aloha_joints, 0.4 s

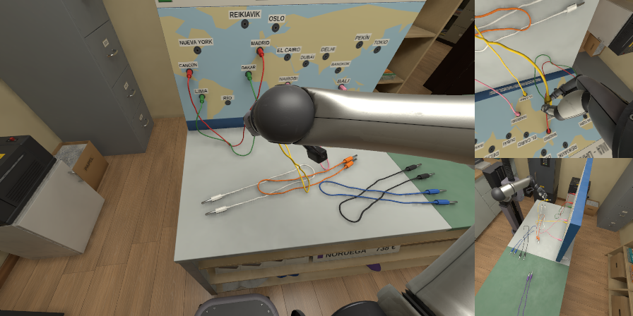R joints 147 49 66 129 78 75 145, 467 -123 237, 78 -58 -25, 30 69 -66, 4, tips 13 27 105, 13 51 106, 6 38 54, -8 35 48. Torso joints 668. Base. Head -6 49. Camera 128 -9 489, 66 -7 -75, -10 -100 0
[2.562, 0.848, 1.160, 2.248, 1.361, 1.311, 2.537, 0.05, 0.013, 0.027, 0.105, 0.013, 0.051, 0.106, 0.006, 0.038, 0.054, -0.008, 0.035, 0.048, 0.668, 0.000, 0.000, 0.000, -0.100, 0.850]

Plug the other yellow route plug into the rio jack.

[2.528, 0.754, 1.160, 2.214, 1.360, 1.285, 2.471, 0.00, 0.014, 0.034, 0.103, 0.014, 0.044, 0.103, 0.006, 0.038, 0.053, -0.008, 0.035, 0.048, 0.668, 0.000, 0.000, 0.000, -0.100, 0.850]
